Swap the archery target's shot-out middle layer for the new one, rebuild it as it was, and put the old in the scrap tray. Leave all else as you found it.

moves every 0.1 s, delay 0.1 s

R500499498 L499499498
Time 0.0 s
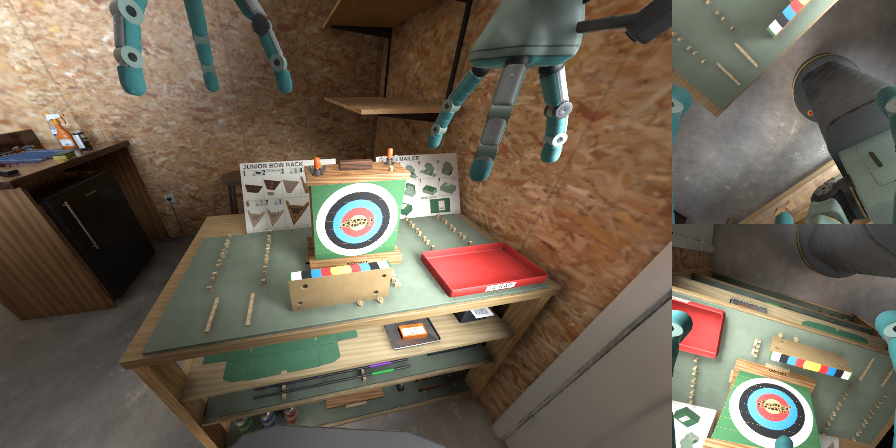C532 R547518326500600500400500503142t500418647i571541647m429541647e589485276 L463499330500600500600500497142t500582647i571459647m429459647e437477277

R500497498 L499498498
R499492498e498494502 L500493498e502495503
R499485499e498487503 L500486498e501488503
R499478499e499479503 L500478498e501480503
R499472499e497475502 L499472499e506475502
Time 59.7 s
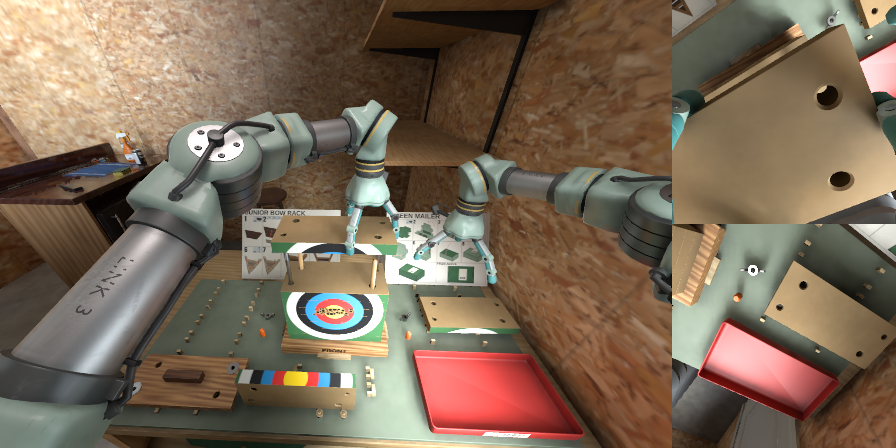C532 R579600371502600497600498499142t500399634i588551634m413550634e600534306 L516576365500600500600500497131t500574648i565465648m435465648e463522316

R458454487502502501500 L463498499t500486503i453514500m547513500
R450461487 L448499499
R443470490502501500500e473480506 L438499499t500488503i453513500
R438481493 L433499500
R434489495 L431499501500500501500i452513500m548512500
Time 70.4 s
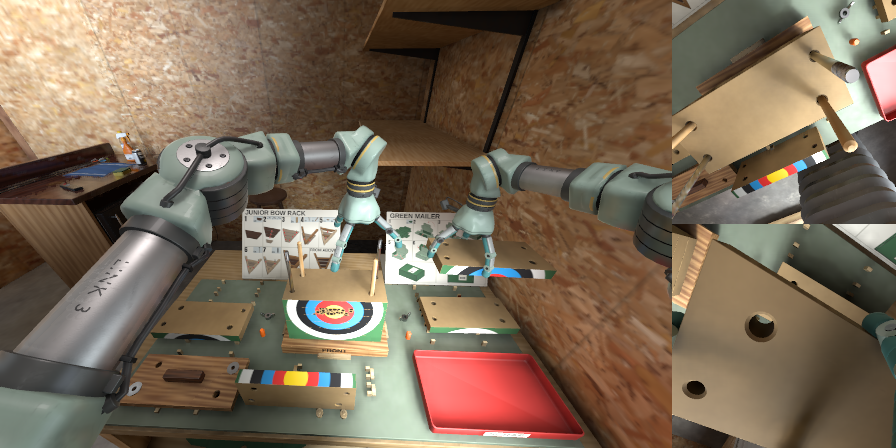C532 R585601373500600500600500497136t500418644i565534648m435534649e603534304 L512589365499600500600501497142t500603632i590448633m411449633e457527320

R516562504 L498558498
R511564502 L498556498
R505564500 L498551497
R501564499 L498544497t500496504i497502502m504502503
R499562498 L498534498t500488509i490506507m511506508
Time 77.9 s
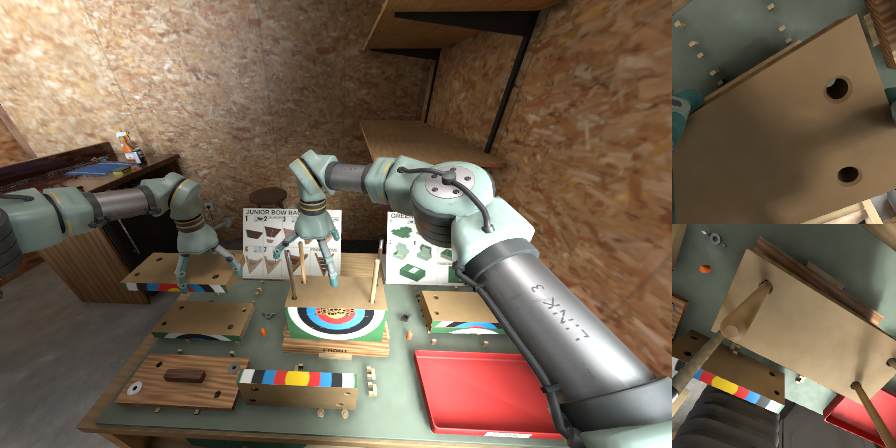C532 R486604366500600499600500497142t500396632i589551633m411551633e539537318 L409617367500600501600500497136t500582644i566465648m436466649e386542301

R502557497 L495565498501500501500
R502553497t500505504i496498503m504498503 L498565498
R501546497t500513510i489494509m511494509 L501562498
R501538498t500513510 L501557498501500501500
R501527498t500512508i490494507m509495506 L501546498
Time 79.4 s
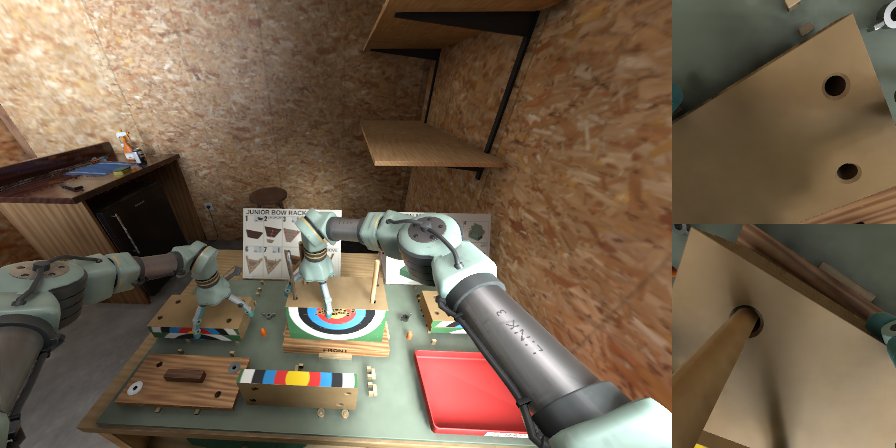C532 R485632366500600500600500497142t500411642i566535647m435534647e538555321 L407658367499600502600501497142t500592640i578456642m423457643e390566305

R504501498i457481500m542483500 L504490498t500490505i496501503m503501503
R503501498i456482500m543484500 L505481498t500478506i489506505m511506505
R502501498i456483500 L506472497500501501500t500486505m513508504
R501500498 L507465494500503500500t500496502i490506503m512507502
R500497498t500524506i456484500m543484500 L508462488500505500500t500515495i491506501m510506500
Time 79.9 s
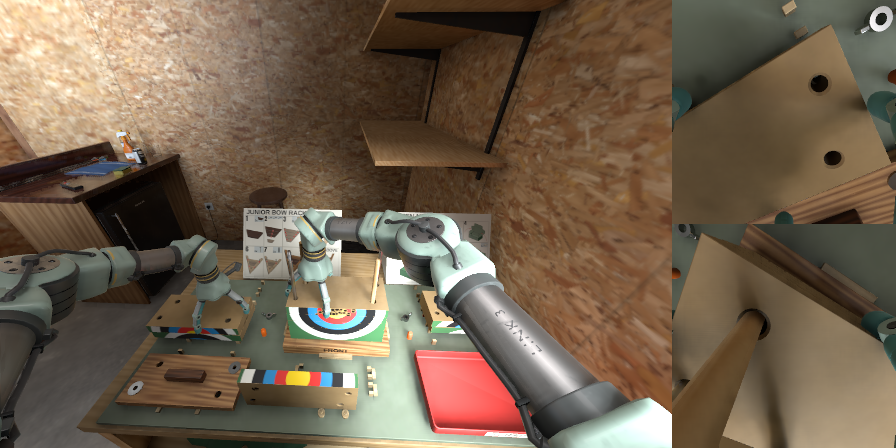C532 R485632366499600500600501497137t500416644i565533647m436533647e538555321 L409651367499600502600501497139t500575647i570460646m433461646e389563305

R500488498 L510467481500508500500t500514495i488507500m511506500
R500477498t500522506i455484500m544485500 L512473475499511500500i489506500m511506500
R501461498 L514480470499514500500i489506500m511506500
R502449498 L515483467499516500500i489506500m511506500
R502441498t500519505i454485500m545486500 L515486466500516500500i489506500m511506500
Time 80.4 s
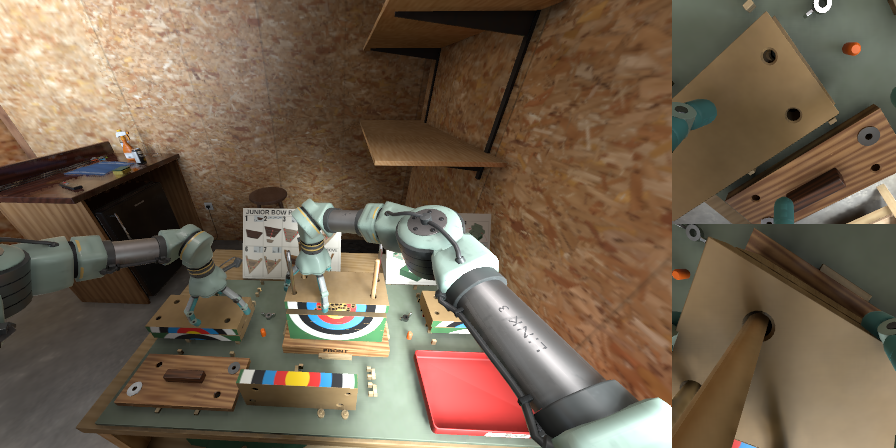C532 R484622366499600500600501497135t500419645i565533647m436533648e537548320 L414639357500600502598501479122t500590642i552470646m450471646e382553298

R502437498 L516486466499516500500i489506500m511506500
R502436498t500517504i453486500m545487500 L516486467499516500500i489506500m509506500
R502436497 L516486467499517500500t500483506i495503500m504503500
R502437497t500515504i453487500m546487500 L515487467499517500500t500470507i485509498m514509498
R503438498 L515487466499516500500t500481503i497502500m502501500
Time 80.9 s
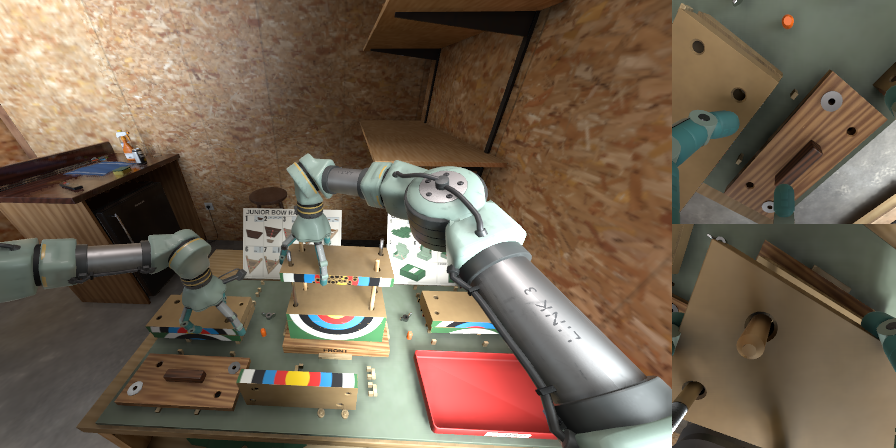C532 R483598366499600500600501497134t500420645i565533647m436533648e537535318 L420634344500600501590501457098t500581645i540477646m461478646e378549293

R503444498 L515487466499516500500t500484499
R503453497t501513504i452487500m547487500 L516486466500516500500t500487499i504498501e496490493
R503468496m547488500 L516487466499516500500t500485500
R506480496t501512503i451487499 L517487467499516500500t500486500
R515490495i451487499m548487499 L521489470499517500500t500492500i499500500m501500500
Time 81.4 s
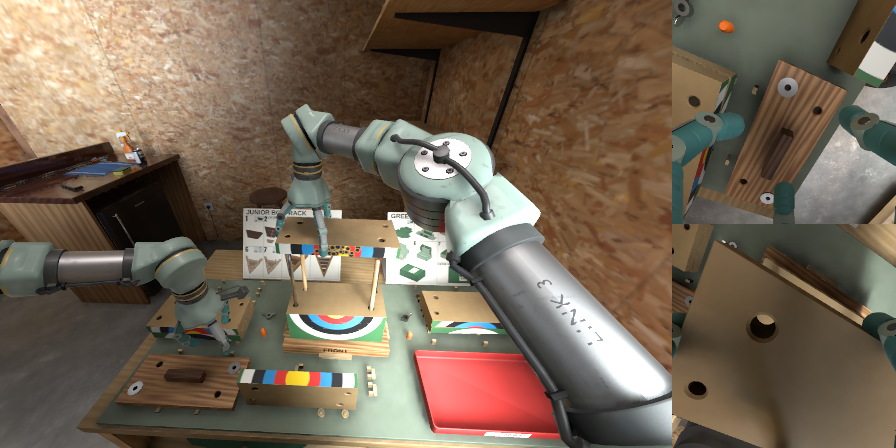C532 R484577366499600500600501497135t500420646i565534647m436535648e531524313 L427629329500600501576500435074t500550647i537479647m463479646e374545288

R527495494t501510502m548488499 L526491474499519500500t500490499i486508497m514508497
R542498491i450487499m549488499 L538495480500522500500t500497500i501500500m499500500
R555500489500500499500t501509503 L549499486500525500500t500498500
R564499487i450488499 L560503492500527500500
R568499486t501508503i449488499 L566505497500529500500
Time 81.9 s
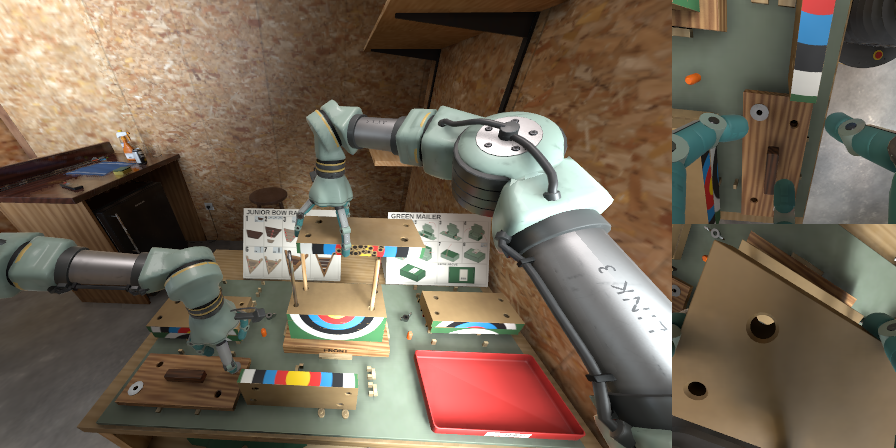C532 R502576364500600500600500497135t500420645i565534647m436535648e553518313 L444627321500600500549500413068t500543647i536479646m464479646e383542298

R568499486t501507502m550489499 L569507499500530500500i501499500m499499500
R568499486t501507502 L568508499500530500500
R567499486t501506502i449489499 L562507498500527500500
R567499487t501506502i448489499 L554506498500524500500
R567499487t501505502m551490499 L541503499500518499500
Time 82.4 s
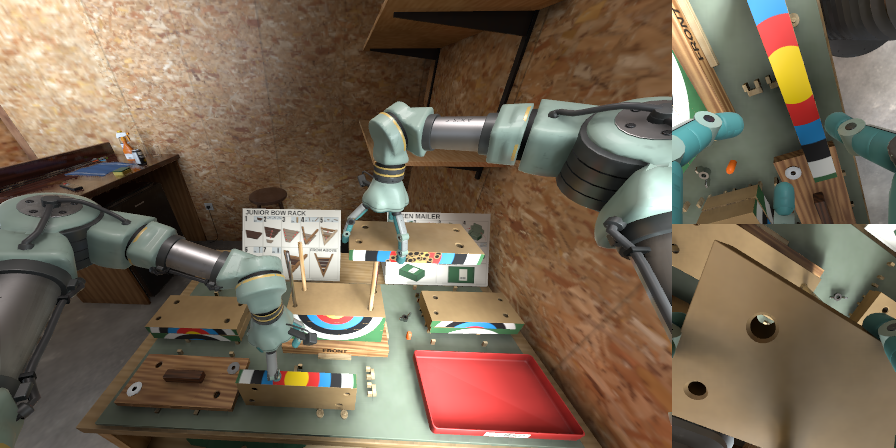C532 R528577359500600500600500497135t500420645i565534647m436535648e575515309 L469631321499600500512500401070t500543647i537479647m463479646e403543313

R567499486 L528502499500512499500
R564501483t501504501i447490498 L514500499
R560504480t501504501 L505500498500502500500
R554511473t501504501
R548517466t501504501
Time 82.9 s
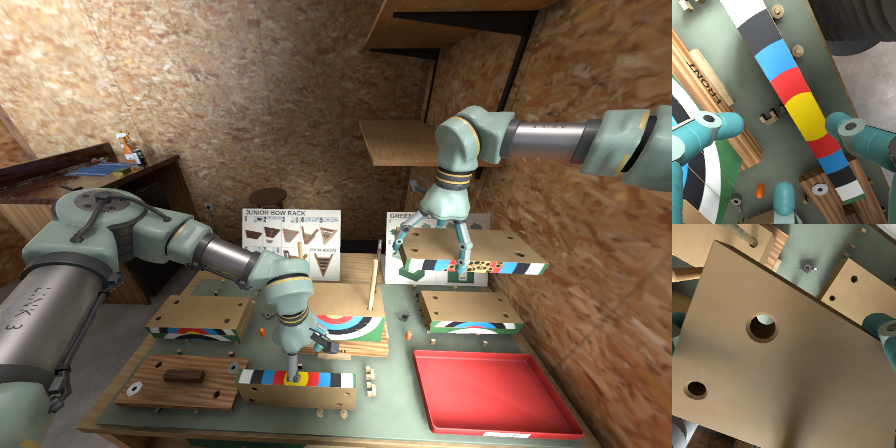C532 R559579352500600500600500497135t500419645i565534647m436535648e603517296 L478632321500600500497500400070t500543647i537479647m463479646e415544319

R542523458t501504501
R538526454t501504501
R533525455t501504501
R528522460
R520516470
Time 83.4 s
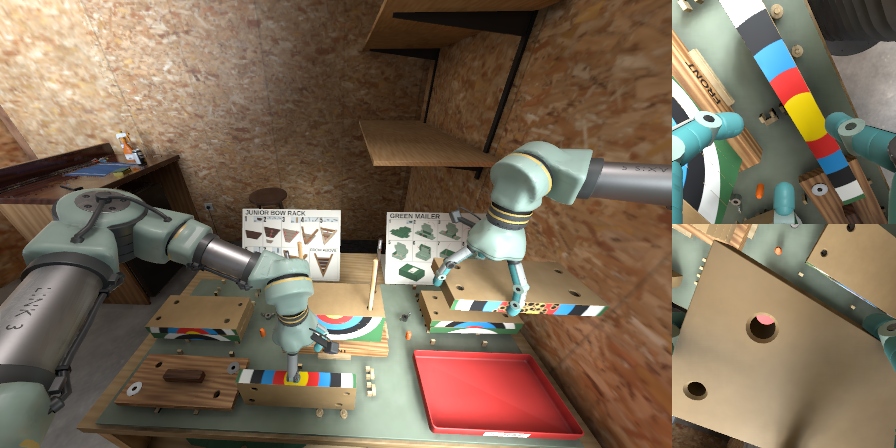C532 R574589335500600500600500497135t500420645i565534647m436534648e620523284 L478632321500600500497500400070t500543647i537479647m463479646e414544319

R513511480t501505502m552490499
R505504489t501505502
Rt501505502
R499498498i447489498
hold
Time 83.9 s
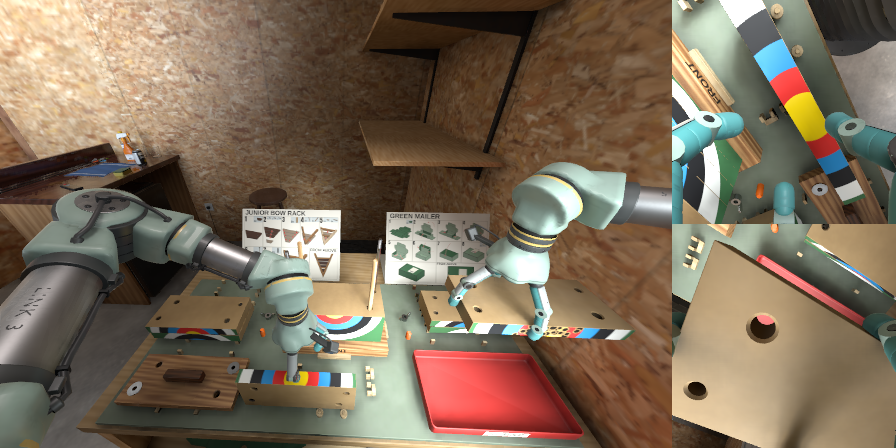C532 R579594329500600500600500497135t500420645i565535647m436535648e627527277 L478632321500600500497500400070t500543647i537479647m463479646e414544319

hold
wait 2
R497497499 L498499499
R496497500 L497499499
R495497500
hold
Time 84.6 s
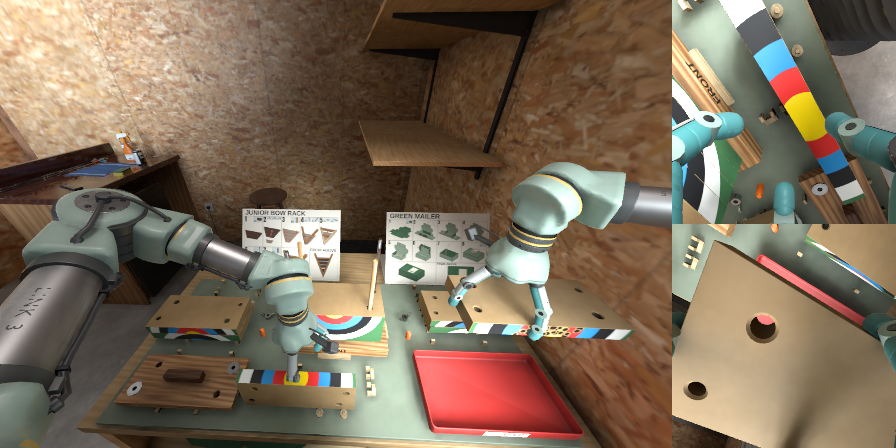C532 R579594329500600500600500497135t500420645i565534647m436535648e627527277 L478632321500600500497500400070t500543647i537479647m463479646e414544319

R498497499 L498499499
hold
L499499499
hold
R500503498 L498501498
R502509497 L497504496
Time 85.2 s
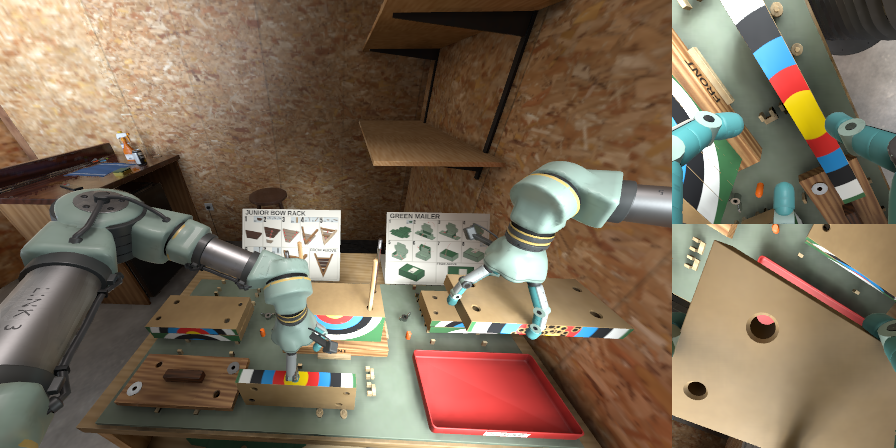C532 R579593329500600500600500497135t500420645i565534647m436535648e626527278 L478632321500600500497500400070t500543647i537479647m463479646e414544319

R506522495 L495508494
R511534493501500499500 L494512491
R515548491 L493514491
R517557490501500498500 L494516491500501500500
R514562490 L496520494
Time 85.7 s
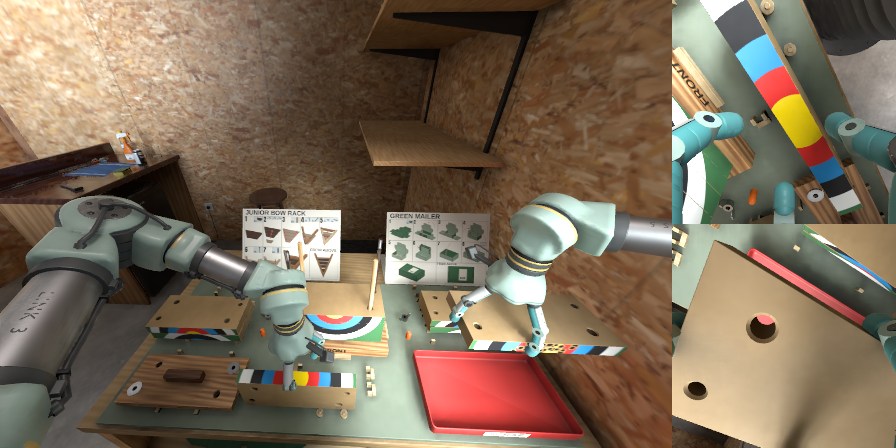C532 R584611327500600500600500497135t500420645i565534647m436535648e631536276 L476637319500600500497500400070t500543647i537479647m463479646e413547319

R511564492 L497526496
R506565495 L498534498
R503566497e499538511 L498539499t500497500i498501500m502501500
R500566498e495538515 L498539499t500489500i491505500m509505500e507527503
R499566498e493537516 L499533499t500488500i490506500m510506500
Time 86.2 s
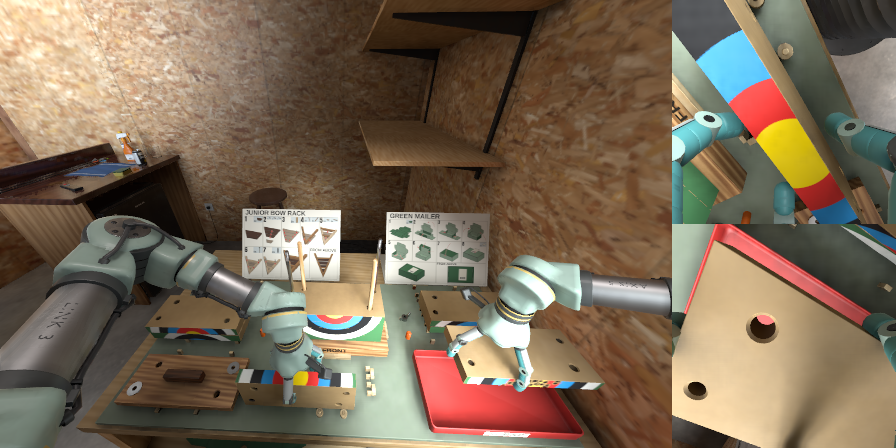C532 R587637325501600500600499497135t500420645i565534647m436535648e632548278 L475650318500600499496499400068t500542647i536479647m464479646e414555320

R499562498e490532516 L499523499t500488500i490506500m510506500
R499559499 L500515498t500488500i490506500m510506500
R499549498 Lt500501500i490506500m510506500
R499539499501499500500t500504501i454484500m545484500 L499502499i490506500m510506500
R499525499t500502501i482494503m518494503 Lt500489496i492506496m507505496
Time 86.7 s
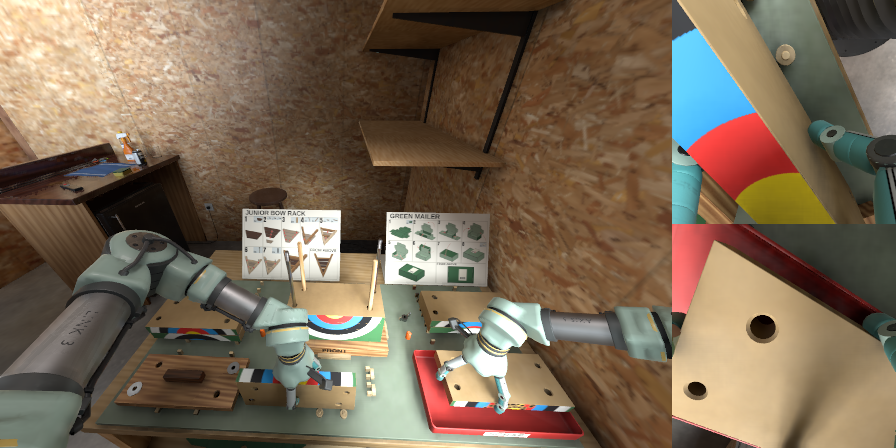C532 R587665325501600500600499497135t500420645i565534647m436535648e628564284 L475659318500600500496500400038t500531647i522487647m478487647e416563321

R499514500t500499500i500501500m500501500 Lt500475490i485510490m515510490
R499505499t500499500i502502500m499503500 Lt500466484i477516482m523515482
Rt500498500i502503500m498503500 L499498499i480518484m520517485
R499499499t500497500i503503500m498503501 L499495500t500468484i487519488m513519489
Rt500495499i507506498m494506498 L499491501t500470486i493519492m506519493
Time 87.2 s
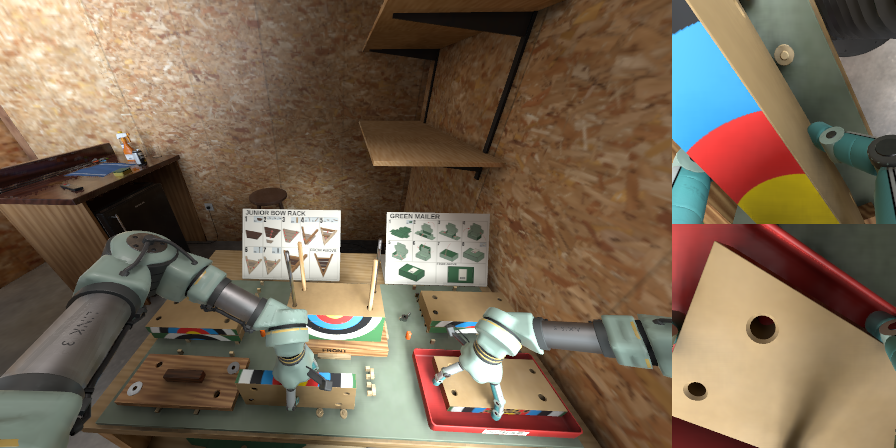C532 R588670325501600501600499498142t500416645i567536647m431536647e627568285 L475660318500600499496499400021t500528646i507488641m493488640e416563321

R499498499t500497500i508507497m494507497 L499483500i494520492m505519493
R499495499t500499500i508508496m495506497 L500475500
R498488499t500501501i508507496m498502499 L500464499t500469485i496520492m504520492
R497479500t500502501i506505497m501500500 L499454499501499500500
R495465500500501500500t500494496i512507492m495503496 L499443498500497500500t500468484i497521492m502521493
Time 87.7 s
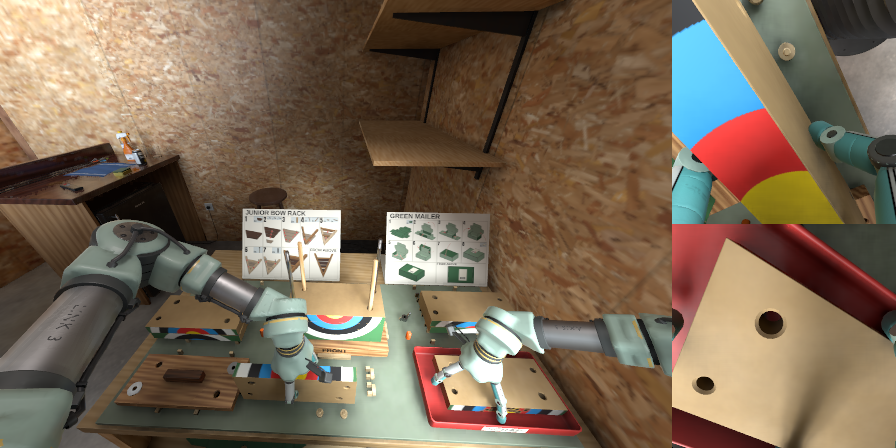C532 R587668325501600501600499498142t500413645i574544645m425543644e627568285 L475651318500600500497500400020t500529647i507489641m493489641e415558321

R494453499500502500500i512506491 L498437498500494500500i498521493m501521493
R493442499500505500500 L499433498500490500500
R492436498500509500500i500499499 L498434497500487500500i500522494m499521494
R489432498500515500500i496497502e503468494 L499438498500482500500
R487431497500519500500i496496503e500466496 L500444498500478500500i502522494m498522495
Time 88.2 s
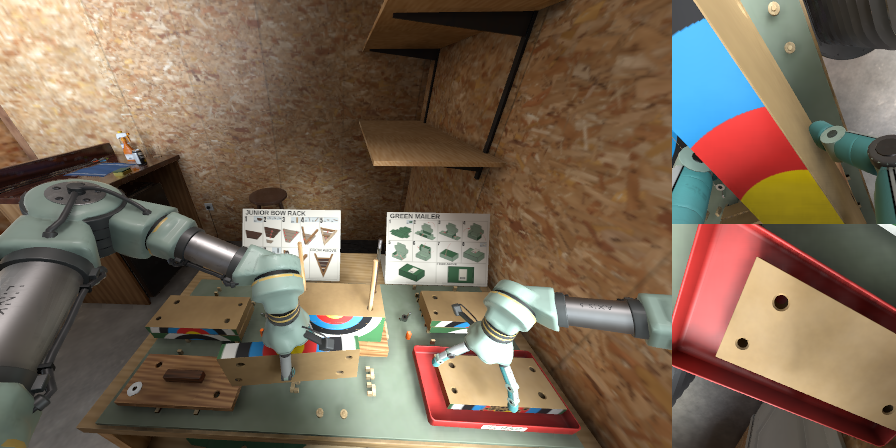C532 R585646325501600501600500490142t500407640i584549638m420546641e631558281 L475623318500600500509500400020t500529647i508490642m492490641e411539317

R485431497499522500500 L503452498499473500500
R485431497499523500500i499499501 L504459499499469499500
R484431498499523500500 L505464499498467498500
R485431498500523500500 L505467499496466497500t500467483
R484431497500523500500 L505468498494467495500
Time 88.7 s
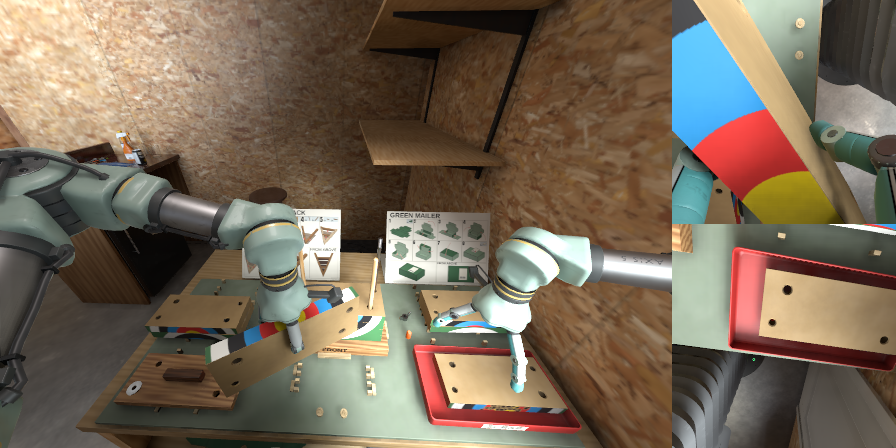C532 R578613324501600501589500455142t500407640i581546640m420546640e630540279 L477602318502600498555498417020t500529647i508490642m492490642e408527312

R484431497500523500500 L505469498493468492500
R482434498499523501500 L506471498492471489500
R479438499498522503500 L506473499491474486500
R472446501498521506500 L508476499491478483500
R466454503498520508500 L510478500492481480500
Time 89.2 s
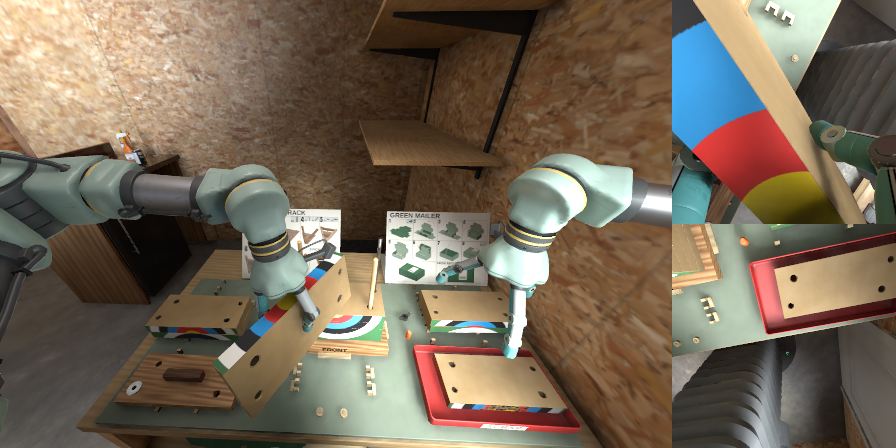C532 R570585324497600500568502427142t500407640i580546640m420546640e626528279 L481590317521597490583477449020t500529647i508490642m492490642e400529308

R460463504498520511500 L511479499492484478500t500466482i502522494m497522494
R456468506497519513500e484490517 L512480499492485477500e474523490
R454471506497519514500 L511481499492485477500
R453471506497518515500 L512481499493485477500
R453472505498518515500 L512482498493485477500
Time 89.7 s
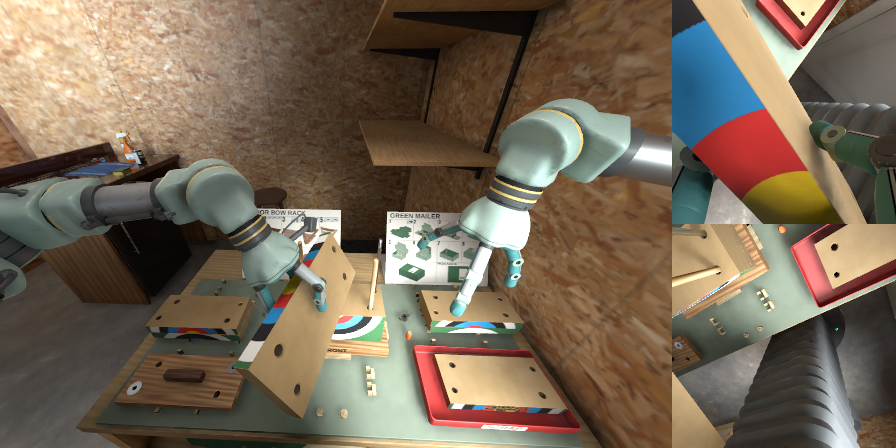C532 R553572326481598499546508411142t500407640i580546640m420546640e621524284 L487583318552585488580447471020t500529647i508490642m492490642e391538304

R453472506498518515500 L513481498493485477500
R453472506498519515500 L512482498493486478500
R453472506498519515500 L511484498494488480500
R454472505498519515500 L508488498495491485500
R454473505498518515500 L506491498497494489500t500466481i503522495m497521495
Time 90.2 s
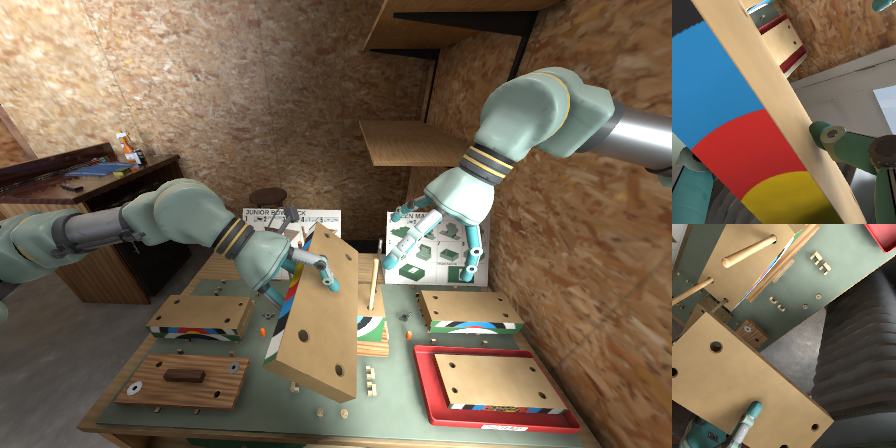C532 R530558330458590505514511402142t500407640i580546640m420546640e613523292 L493575318579561495561421495021t500529647i508490642m492490642e381550298

R456479505498516514500 L503494499498496494500
R459487505498514512500
R465498504498511509500
R471508504499507506500
R480512503
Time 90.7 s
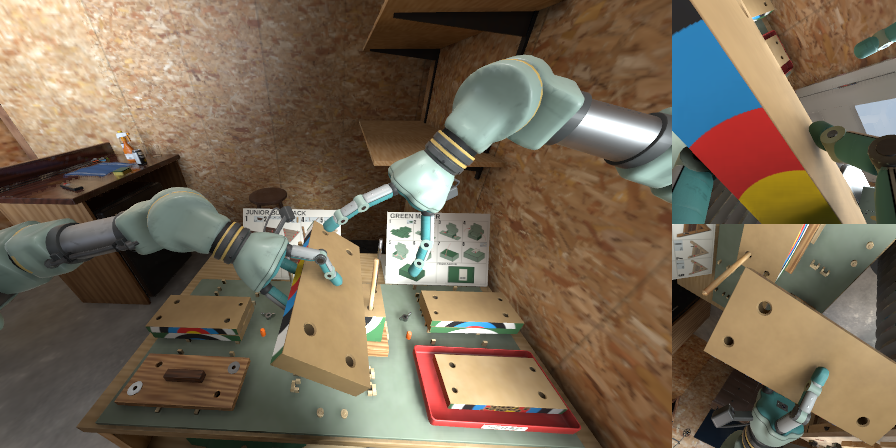C532 R512554332445583511492508401142t500407640i580546640m420546640e607524299 L494573318583556497556417499021t500529647i508490642m492490642e380552298

R487512501e492504508
R494507500
hold
R500500498
hold
